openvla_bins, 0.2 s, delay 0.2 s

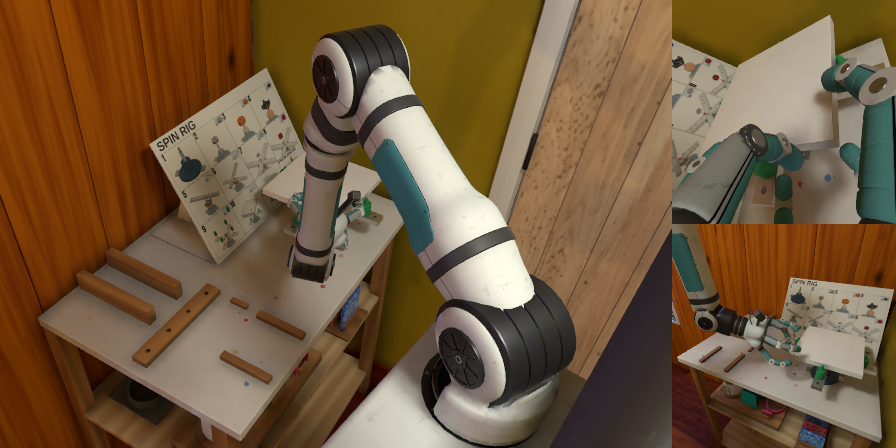R -18 -32 1285, 10 -38 92, -9 92 39, 75, tips 0 12 127, 57 -18 147, 36 50 146, -37 50 147, -57 -18 147. Base. Camera 952, 7 -76 -65

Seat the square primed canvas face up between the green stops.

127 129 113 128 128 128 120 128 128 129 128 128 128 128 128 128 128 128 128 128 128 128 128 128 128
